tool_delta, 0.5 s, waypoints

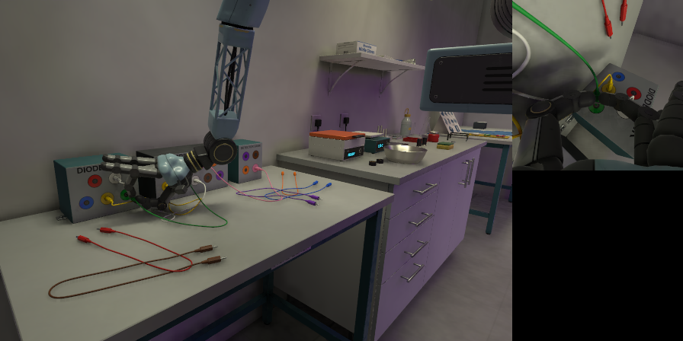R -334 277 805, -85 50 -17, -41 -83 -38, 4, tips 0 -16 159, 30 126 155, 0 11 161, -30 121 160. Camera 330, 0 24 97, 100 -2 0

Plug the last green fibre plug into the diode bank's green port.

R489500505500500500496t500512493i500500500m500481488r500504496
